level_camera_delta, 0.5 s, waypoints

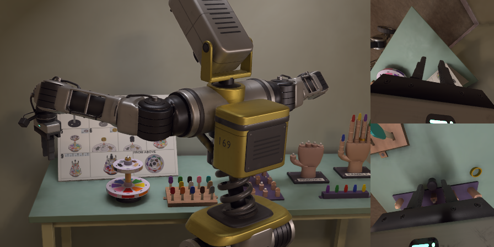R 205 742 1662, 0 100 0, -15 0 99, 44. L -442 623 1546, 0 100 0, -61 0 79, 32. Base. Camera 774, 1 31 95, 100 -3 0

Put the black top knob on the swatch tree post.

R500510500500500500468 L500500500 B500500500
